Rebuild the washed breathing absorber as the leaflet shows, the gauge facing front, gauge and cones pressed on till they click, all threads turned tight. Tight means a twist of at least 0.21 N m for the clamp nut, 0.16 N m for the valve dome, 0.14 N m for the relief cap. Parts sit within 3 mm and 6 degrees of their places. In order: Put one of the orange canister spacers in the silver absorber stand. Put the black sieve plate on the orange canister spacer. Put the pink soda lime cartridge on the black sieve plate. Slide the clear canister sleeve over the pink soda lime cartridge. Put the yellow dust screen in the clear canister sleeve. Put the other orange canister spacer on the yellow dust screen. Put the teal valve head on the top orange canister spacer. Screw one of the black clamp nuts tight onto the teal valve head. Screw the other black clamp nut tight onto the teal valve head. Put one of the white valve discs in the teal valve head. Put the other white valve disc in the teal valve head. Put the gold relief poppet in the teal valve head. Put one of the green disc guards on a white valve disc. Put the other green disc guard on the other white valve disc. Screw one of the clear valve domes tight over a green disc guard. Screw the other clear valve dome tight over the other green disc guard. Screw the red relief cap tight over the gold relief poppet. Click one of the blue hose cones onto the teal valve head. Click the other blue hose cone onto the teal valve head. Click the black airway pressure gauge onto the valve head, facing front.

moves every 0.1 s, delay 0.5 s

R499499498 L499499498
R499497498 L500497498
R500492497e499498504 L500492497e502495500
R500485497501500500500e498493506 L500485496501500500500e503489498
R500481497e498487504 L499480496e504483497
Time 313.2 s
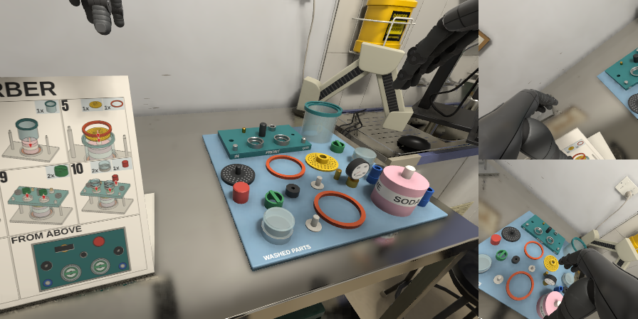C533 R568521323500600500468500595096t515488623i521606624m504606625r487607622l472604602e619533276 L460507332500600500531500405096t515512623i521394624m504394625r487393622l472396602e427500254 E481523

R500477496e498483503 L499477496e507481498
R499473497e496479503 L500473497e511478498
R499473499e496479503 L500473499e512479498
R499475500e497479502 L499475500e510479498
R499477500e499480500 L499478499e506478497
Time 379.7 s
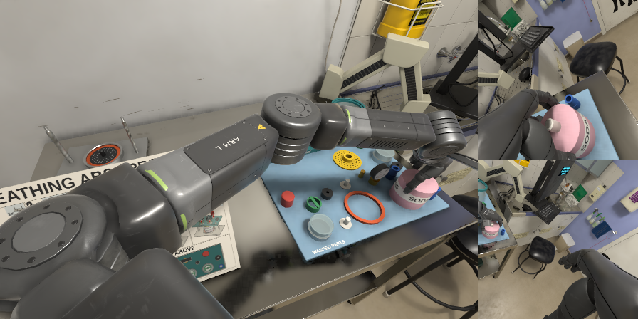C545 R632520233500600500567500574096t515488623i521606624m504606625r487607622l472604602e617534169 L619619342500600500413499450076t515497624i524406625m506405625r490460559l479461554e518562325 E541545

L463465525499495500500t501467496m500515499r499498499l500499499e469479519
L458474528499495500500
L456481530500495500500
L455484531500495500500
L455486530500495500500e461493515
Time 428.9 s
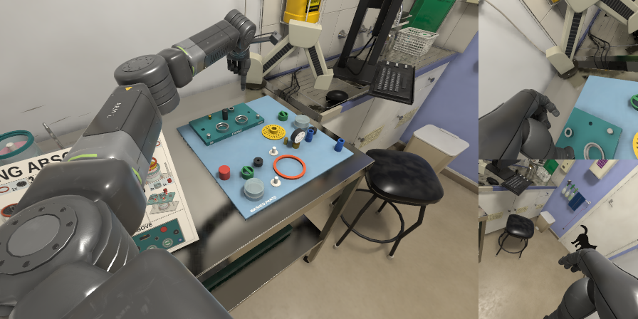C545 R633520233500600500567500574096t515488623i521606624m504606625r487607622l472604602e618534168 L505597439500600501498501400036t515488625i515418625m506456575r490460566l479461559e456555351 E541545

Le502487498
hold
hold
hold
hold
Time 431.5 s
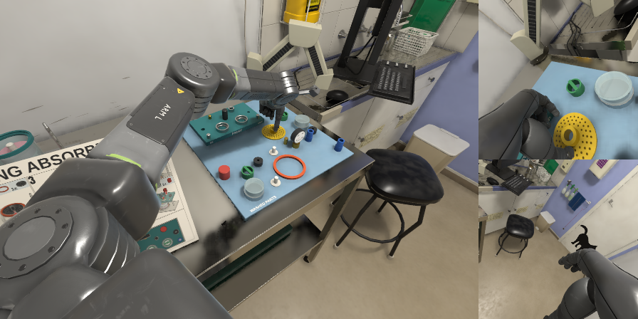C545 R633520232500600500567500574096t515488623i521606624m504606625r487607622l472604602e617534168 L533628421500600500509500400036t515488625i515418625m506456575r490460566l479461559e476555349 E541545

hold
L500504496t500495500i500505500
L502509493
L501512494t500495500i500505500
L501511497t500496500i500505500
L500506499500501500500t500496500i500505500
L499501500t500496500i500505500
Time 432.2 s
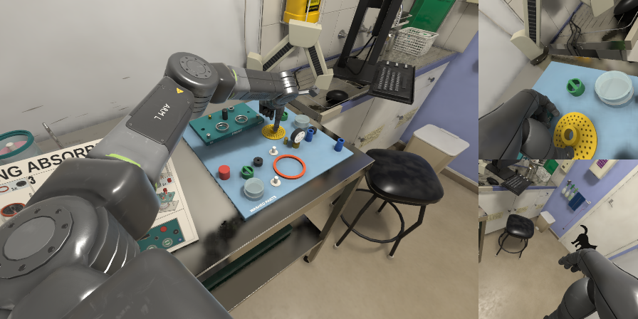C545 R633520232500600500567500574096t515488623i521606624m504606625r487607622l472604602e617534168 L533628421500600500509500400036t515488625i515419625m506456575r490460566l479461559e475555349 E541545

Lt500496500i500505500
Lt500496500i500505500
Lt500495500i500505500
Lt500495500i500505500
Lt500495500i500505500
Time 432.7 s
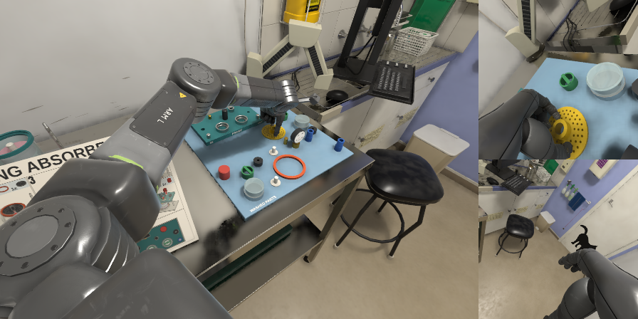C545 R633520232500600500567500574096t515488623i521606624m504606625r487607622l472604602e617534168 L534634419500600500508500400025t515481625i515427625m506456575r490460566l479461559e476558349 E541545

Lt500497499i500504499m500500499r500500499
Lt501493498i501508498m500500497r500500497l500499498
Lt500490497i501510497l500500497
Lt501489498m500500497r500500497
Lt501489498i501510498m500500497r500500497l501500498
Lm500500497r500500497l501499498
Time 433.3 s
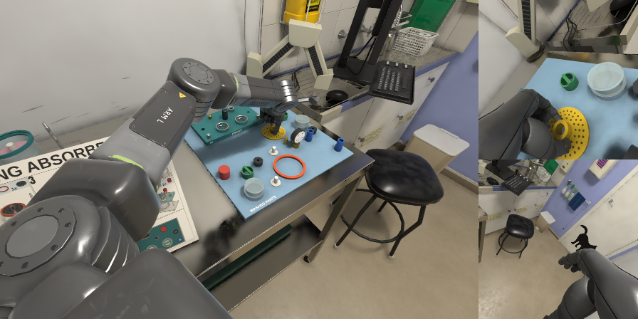C545 R633520232500600500567500574096t515488623i521606624m504606625r487607622l472604602e617534168 L534634419500600500508500400017t515476625i515432626m506456575r490460566l479461559e476558349 E541545

Lm500500497r500500497l501499498
Lm500500497r500500497l500500498
Lm500500497l500500498
Lm500500497r500499497l500500498
L499497499
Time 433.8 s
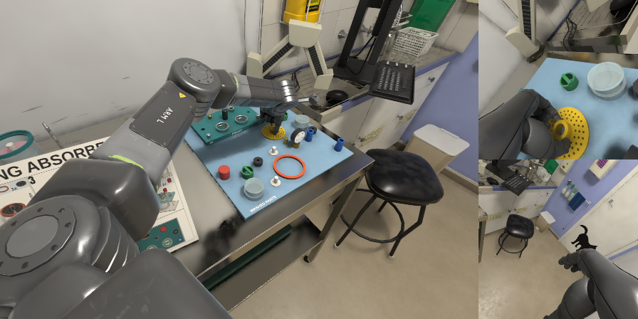C545 R633520232500600500567500574096t515488623i521606624m504606625r487607622l472604602e617534168 L534634419500600500508500400015t515475624i515433625m506456571r490460563l479461556e476558349 E541545

L499490499m500500497l500499498
L497481500
L489472500500497499500m500499498r499499499
L479467500499493500500e482480501
L467470500499489500500e477479501
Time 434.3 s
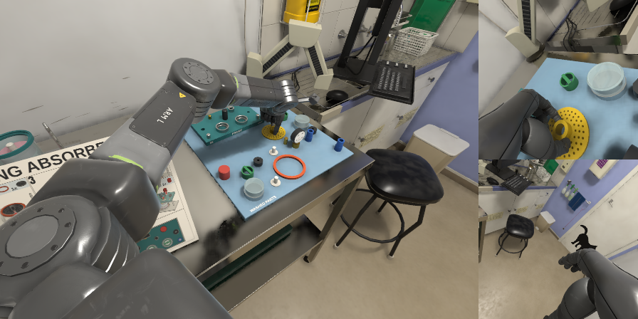C545 R633520232500600500567500574096t515488623i521606624m504606625r487607622l472604602e617534168 L534634419500600500508500400015t515475624i515433626m506456566r490460559l479460553e476558349 E541545

L458476500500486500500r500498499l500499500
L453479500500485500500
L453480500500485500500
L455479500499485500500
L455479500499485500500
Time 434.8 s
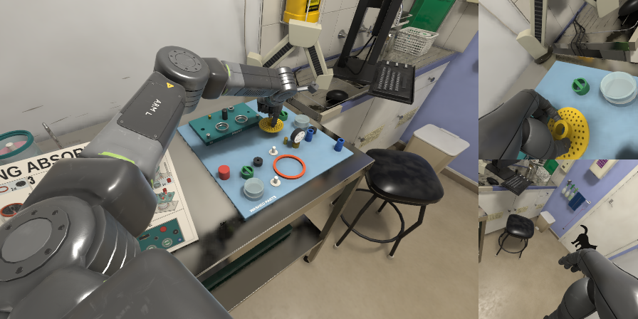C545 R633520232500600500567500574096t515488623i521606624m504606625r487607622l472604602e617534168 L530623419500600500513500401016t515475624i515433626m506455563r490459557l478459551e470551350 E541545

L454479500500485501500e475490495
L455481500500486501500e476491494
L459485500500487500500e478496495
L464491499499489500500e479506496
L477501499
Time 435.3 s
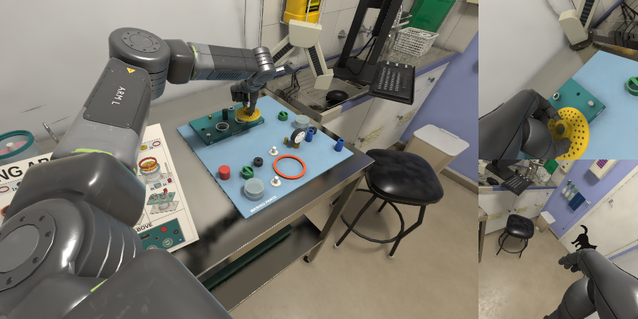C545 R633520232500600500567500574096t515488623i521606624m504606625r487607622l472604602e618534168 L507612420501600500539500408016t515475624i515433626m506455563r490457556l478458551e454545350 E541545

L489509500500498501500
L498507500
hold
hold
hold
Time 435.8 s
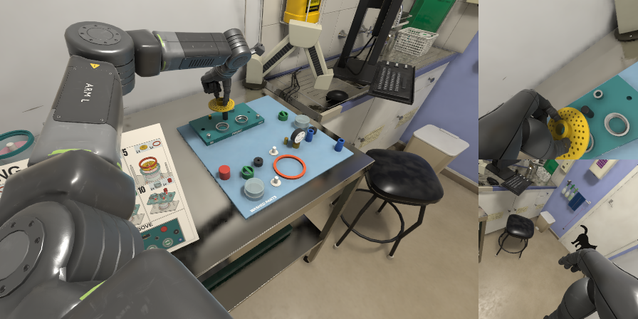C545 R633520233500600500567500574096t515488623i521606624m504606625r487607622l472604602e618534168 L484603421501600500560499420016t515475624i515433626m506455563r490457556l478458551e441543347 E541545

hold
B503500506
B509500516
B516500528
B522500538
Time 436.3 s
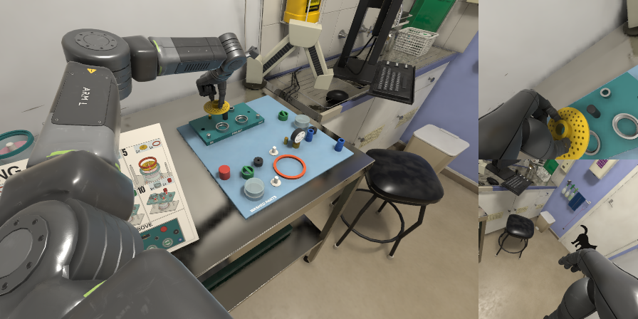C545 R633520233500600500567500574096t515488623i521606624m504606625r487607622l472604602e618534168 L482606421500600500562500421016t515475624i515433626m506455563r490457556l478458551e440544347 E541545

B527501548
B532501557
B535502564
B538502570
B541503575
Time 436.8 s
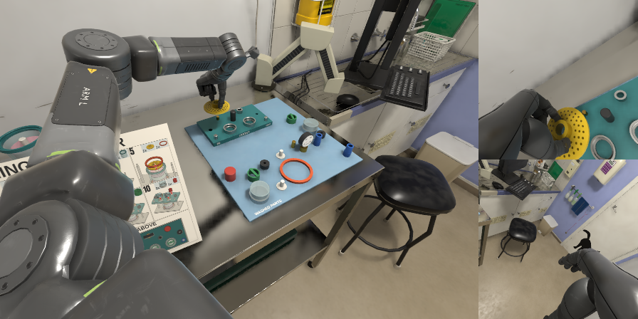C545 R633520233500600501567499574096t515488623i521606624m504606625r487607622l472604602e617534167 L482606421500600500562500421016t515475624i515433626m506455563r490457556l478458551e442544349 E541545

B543503577
B543502577
B541502575
B539502572
B538502569
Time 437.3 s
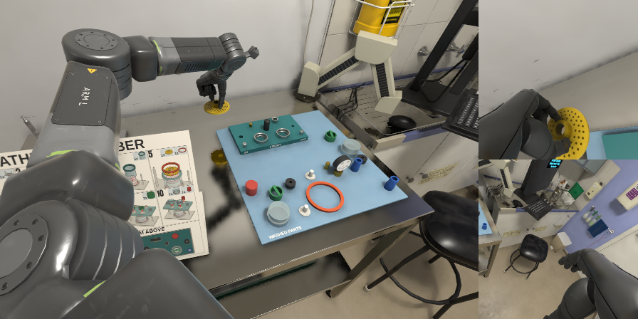C545 R633520233500600500567500574096t515488623i521606624m504606625r487607622l472604602e614534164 L482606421500600500562500421016t515475624i515433626m506455563r490457556l478458551e442544348 E541545

B534502561
B530502554
B524501545
B519500535
B513500524
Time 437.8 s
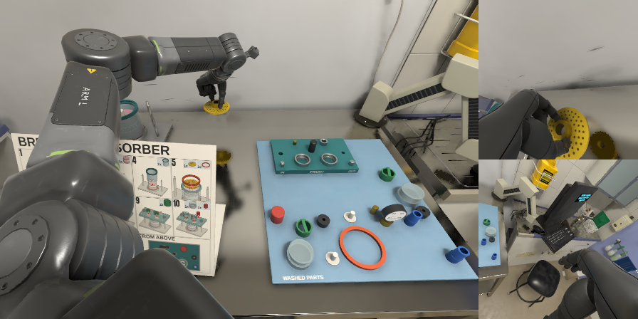C545 R633520233500600500567500574096t515488623i521606624m504606625r487607622l472604602e614534164 L481606421500600500562500421016t515475624i515433626m506455563r490457556l478458551e441544347 E541545

B507500512
hold
hold
hold
hold
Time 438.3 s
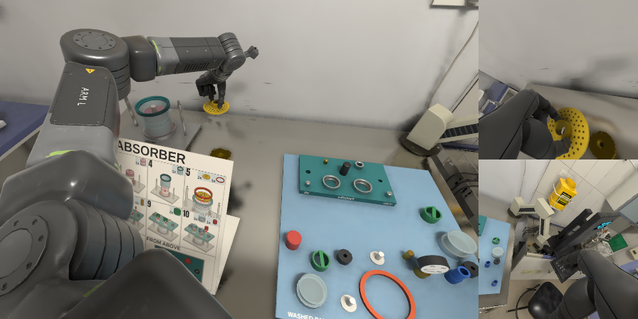C545 R632520232500600500567500574096t515488623i521606624m504606625r487607622l472604602e616534166 L481606420500600499562500421016t515475624i515433626m506455563r490457556l478458551e439544346 E541545

hold
hold
hold
hold
hold
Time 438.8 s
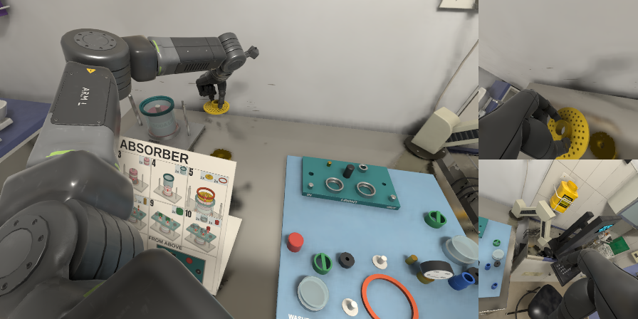C545 R633520232500600500567500574096t515488623i521606624m504606625r487607622l472604602e618534168 L482606421500600500562500421016t515475624i515433626m506455563r490457556l478458551e440544348 E541545

L499489499
L498478499
L491467499500498500500
L482461498500496500500
L467468498500490500500
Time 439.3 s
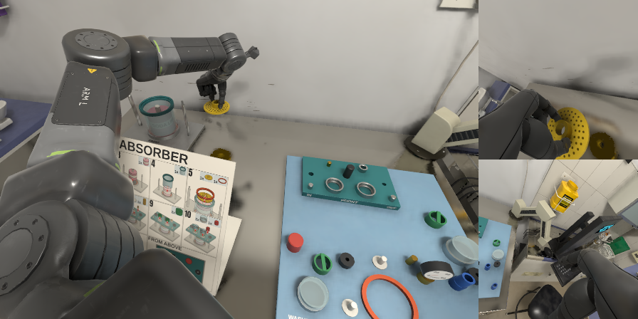C545 R633520233500600500567500574096t515488623i521606624m504606625r487607622l472604602e618534168 L482606421500600500562500421016t515475624i515433626m506455563r490457556l478458551e440544347 E541545

L455482498500485500500
L449494498500483500500e480500492
L447501498500483500500
L448504498500482500500
L448504498500482501500
